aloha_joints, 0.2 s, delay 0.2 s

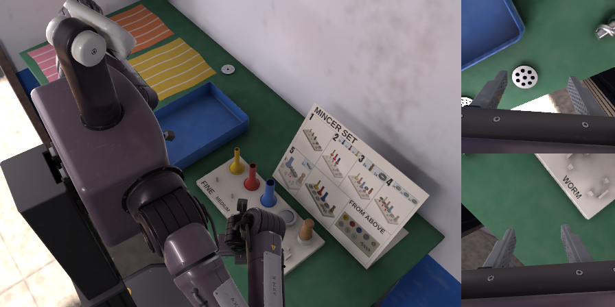R joints 0 69 -32 144 -75 -37 81, 238 -186 163, 10 18 -98, 86 -51 0, 60. L joints 67 74 -124 141 -52 -45 117, 162 229 105, 0 0 -100, -43 -90 1, 80. Torso joints 874. Base. Camera -35 -603 1267, 31 51 -80, 85 -53 -1
[1.162, 1.284, -2.162, 2.461, -0.900, -0.792, 2.047, 0.73, 0.004, 1.211, -0.564, 2.513, -1.301, -0.642, 1.417, 0.55, 0.874, 0.000, 0.000, 0.000]

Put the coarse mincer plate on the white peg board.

[0.961, 1.453, -2.195, 2.351, -0.491, -0.784, 1.559, 0.73, 0.008, 1.207, -0.565, 2.509, -1.306, -0.640, 1.418, 0.55, 0.874, 0.000, 0.000, 0.000]
